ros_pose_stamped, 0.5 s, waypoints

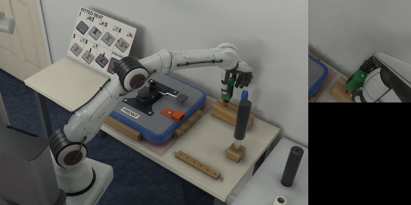R 728 -431 187, 4 2 -100, 97 -24 3, 59, tips 22 27 177, 30 107 179, 6 106 178, -18 107 173, -39 110 155. Base. Camera -748 -687 1298, 71 30 -64, 40 -92 0
pose: {position: {x: 0.7278, y: -0.4314, z: 0.1866}, orientation: {x: 0.788, y: 0.616, z: 0.021, w: 0.006}}
gripper: {position: 0.0586}
thumb: {thumb_x: 0.0217, thumb_y: 0.0266, thumb_z: 0.1768}
index: {index_x: 0.0297, index_y: 0.1068, index_z: 0.1788}
middle: {middle_x: 0.0056, middle_y: 0.1060, middle_z: 0.1784}
ring: {ring_x: -0.0177, ring_y: 0.1068, ring_z: 0.1729}
little: {little_x: -0.0388, little_y: 0.1095, little_z: 0.1553}
base: {forward: 0.0000, left: 0.0000, turn_left: 0.000}

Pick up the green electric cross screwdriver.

pose: {position: {x: 0.7319, y: -0.4215, z: 0.1862}, orientation: {x: 0.776, y: 0.631, z: 0.000, w: 0.005}}
gripper: {position: 0.0584}
thumb: {thumb_x: 0.0223, thumb_y: 0.0261, thumb_z: 0.1768}
index: {index_x: 0.0295, index_y: 0.1076, index_z: 0.1787}
middle: {middle_x: 0.0056, middle_y: 0.1061, middle_z: 0.1783}
ring: {ring_x: -0.0176, ring_y: 0.1069, ring_z: 0.1729}
little: {little_x: -0.0387, little_y: 0.1095, little_z: 0.1553}
base: {forward: -0.0001, left: 0.0000, turn_left: 0.000}
